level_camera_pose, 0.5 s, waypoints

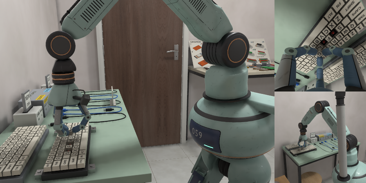R -206 269 624, -1 100 0, -94 -1 -35, 16, tips 0 -18 132, 13 7 132, -14 7 132. Base. Camera 1173, -1 23 97, 100 2 0
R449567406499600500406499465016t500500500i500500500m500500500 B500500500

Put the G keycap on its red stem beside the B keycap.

R450569401500600499407499464001t500502499i497499498m502498498
